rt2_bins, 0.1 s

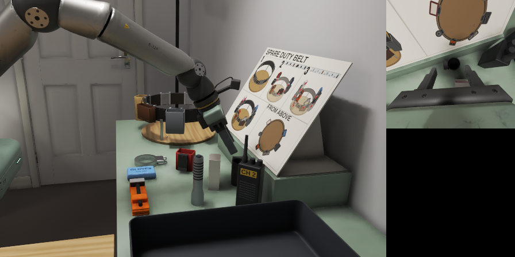R 743 -109 116, 49 -12 -86, -23 -97 0, 67. Camera 448 -888 434, 22 92 -32, 97 -23 2

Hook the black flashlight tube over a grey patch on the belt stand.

0 131 126 122 128 128 136 99
